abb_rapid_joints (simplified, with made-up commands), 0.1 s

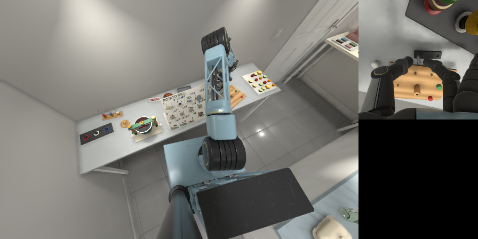R joints 11 70 -34 79 47 44 -5, 732 -413 56, 2 -3 -100, 56 -83 4, 23, tips 0 -24 176, 30 125 157, 0 22 178, -30 125 156. Torso joints 702. Base. Camera 1 189 983, 44 -10 -89, -22 -97 0
MoveAbsJ [10.5,69.8,-34.4,78.9,47.4,44.1,-5.0], v10, fine, tool0;
g_MoveTo 23.4;
Set_thumb [0.0,-24.3,176.0];
Set_index [30.3,125.2,156.6];
Set_middle [0.0,22.4,177.7];
Set_ring [-30.3,125.1,156.4];
Set_torso [702.2];
Set_base [0.0,0.0,0.0];

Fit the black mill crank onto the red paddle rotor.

MoveAbsJ [10.5,69.9,-34.4,78.8,47.4,44.0,-5.0], v10, fine, tool0;
Set_thumb [0.0,-23.3,176.0];
Set_index [30.3,125.2,156.8];
Set_middle [0.0,22.7,177.8];
Set_ring [-30.3,125.7,155.7];
